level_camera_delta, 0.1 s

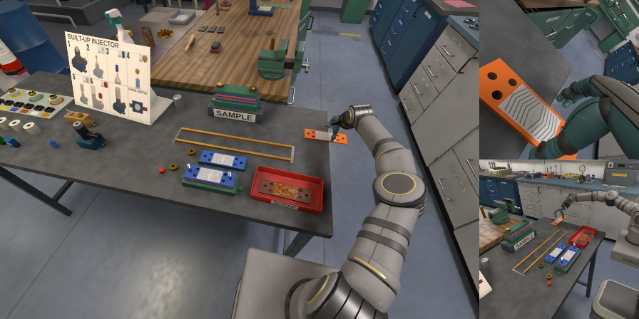R 392 616 623, -1 100 0, 21 0 98, 69, tips 12 -2 105, 18 80 105, 4 80 106. Base. Head 13 52. Camera 647, 0 79 61, 100 0 0

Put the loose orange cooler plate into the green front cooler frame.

R507501498500501499501t500500500i500500500m500500500 B500500500 E501500
